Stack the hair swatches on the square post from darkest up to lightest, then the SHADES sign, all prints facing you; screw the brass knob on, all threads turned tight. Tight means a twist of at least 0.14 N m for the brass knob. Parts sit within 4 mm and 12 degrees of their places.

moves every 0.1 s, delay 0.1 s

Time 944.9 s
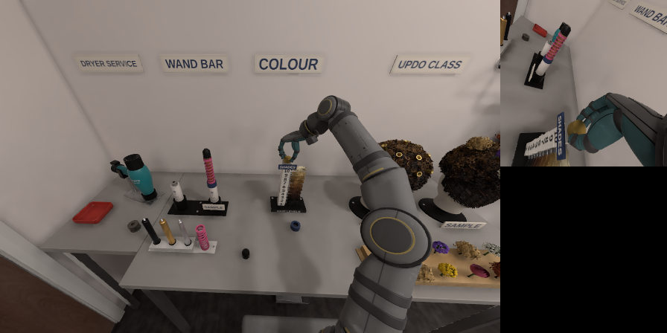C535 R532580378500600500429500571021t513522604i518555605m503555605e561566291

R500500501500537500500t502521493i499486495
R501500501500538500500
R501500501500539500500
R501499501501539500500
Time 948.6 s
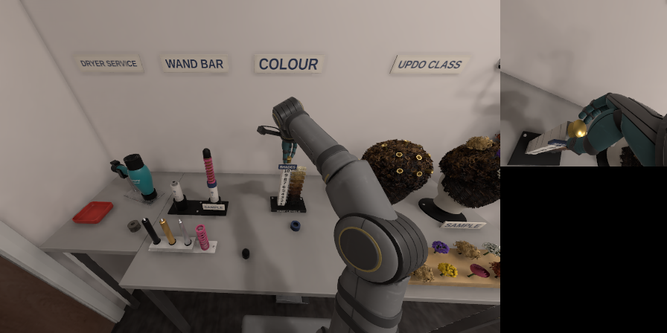C535 R532580378499600498545502590034t513517605i517563606m504563605e543556282

R501498501502463500500t500505500i500494500m500495500
Rt500507498i500496499m500499499
R500499501501494501500t501515495i500491497m500496498
R500499501500507501500i500491497
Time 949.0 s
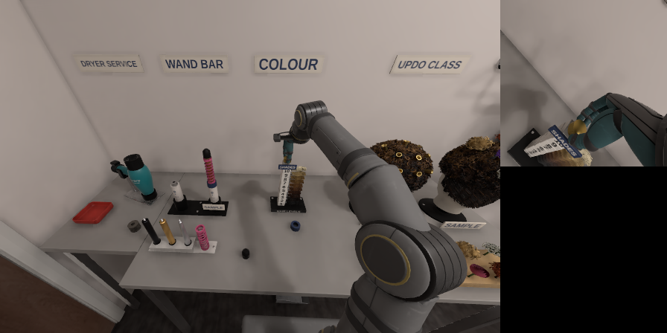C535 R532580378500600499499500600022t513521605i517556606m503556606e548555278

R500499501500518501500t500516495
R500499501500526500500t501518495i500490497m500497499
R501498501500531500500t502520493i499489496m500496498
R501498501500533500500t504522493i499488496m500495498
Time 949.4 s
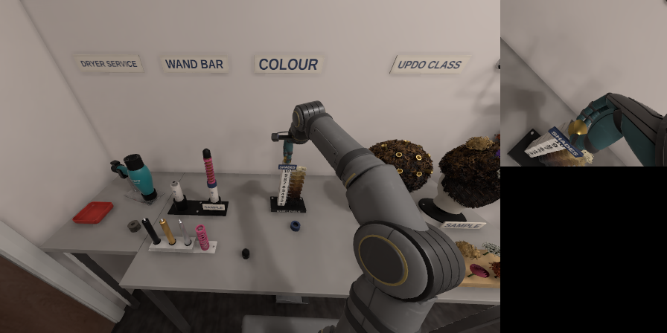C535 R532580378499600499510501599020t511522604i518555605m503555605e547555278

R501498501500534500500
R502498501500535499500t507521493
R503498500500535499500m501494498
R503498500500535499500
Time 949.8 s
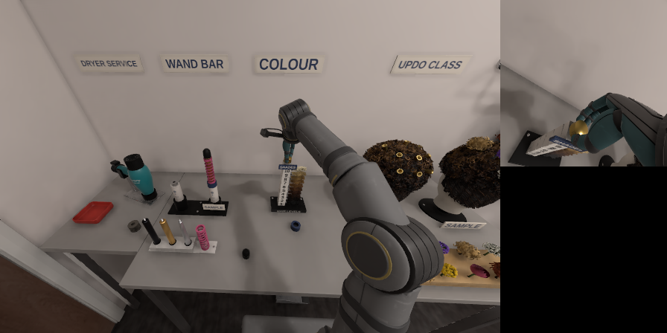C535 R532580378499600499542501591019t509523604i518554605m503556605e544555281

R503498499500535500500
R504498499500531500500t507520493m500492497
R502499499500491500500
hold
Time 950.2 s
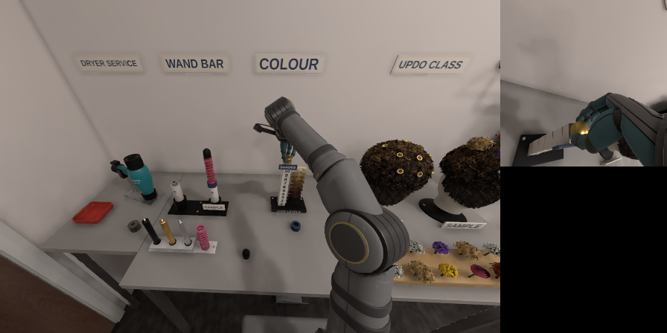C535 R532580379499600499570501572018t510524604i518552605m504558605e541558288

hold
hold
hold
R501498500500499500500t503510497i499495498m500496499
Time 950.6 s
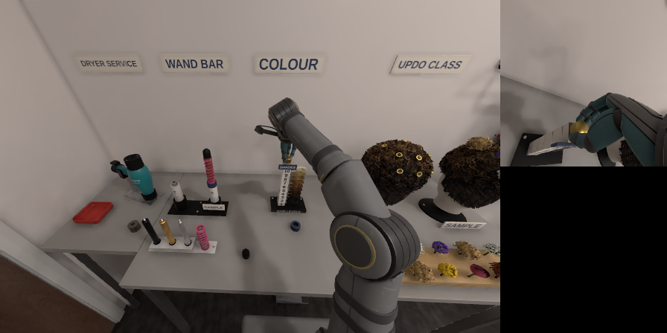C535 R532580379499600499559501581018t513524604i518553605m504557604e542557284

R501498500500498500500t499500500i500499500m501500500
R501497500t500499500i500501500m500501500
R502495499500498500500t500499500i500501500m500502500
R501489499500500500500t500499500i500502500m500502500
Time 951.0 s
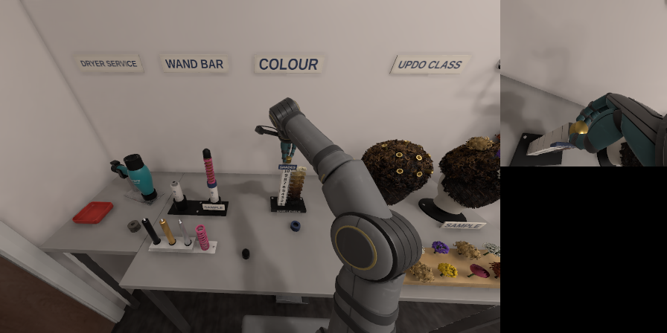C535 R532580379499600499556501583021t513522604i518554605m504558605e542557284

R501480498500502500500t500498500i500502500m500503500
R500468495499501500500t500491500i500510500m500508500
R499459488498499499500t500487500i499515500m500512500
R497459470497493498500i499513500m500509500
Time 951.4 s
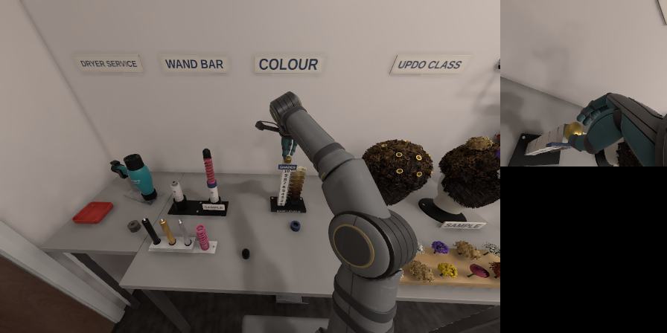C535 R532575378499600499557501582028t513519604i518558605m504561605e541557286

R496465450497488498500
R497479436499485498500i500502500
R499493432501485499500
R501503441502488501500
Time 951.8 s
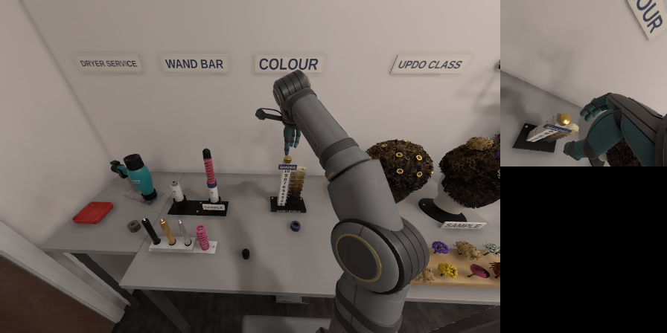C535 R531564367501600497549502587049t513509604i518571605m504570605e540554277

R503508454502491502500
R503506471
R503503484501497502500
hold
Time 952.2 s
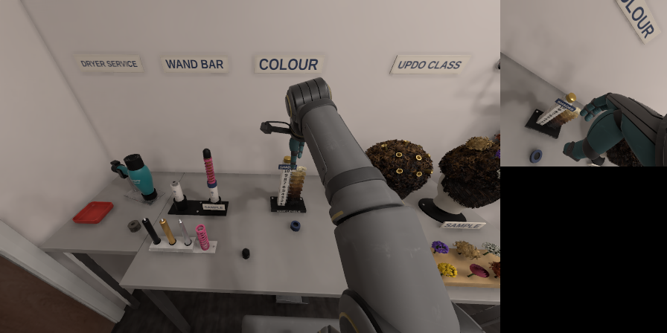C535 R531565351501600499538500592050t513508604i518571605m504570605e529551255

hold
R501500500500500500500
hold
hold
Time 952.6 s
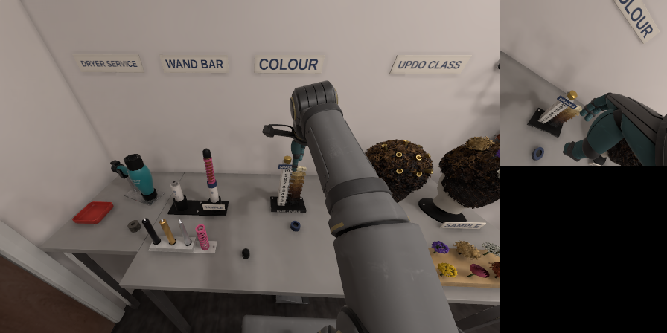C535 R531566349500600500537500593050t513508604i518571605m504570605e527551253

hold
hold
hold
hold
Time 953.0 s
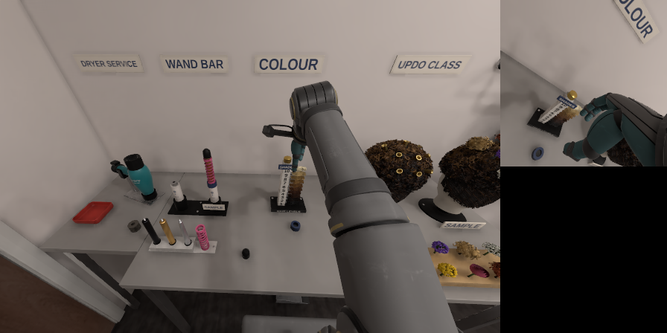C535 R531566349500600500537500593050t513508604i518571605m504570605e527551253

hold
hold
hold
hold
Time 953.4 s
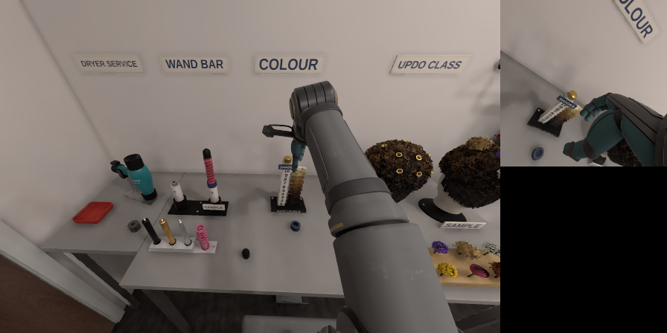C535 R531566349500600500537500593050t513508604i518571605m504570605e527551253

done
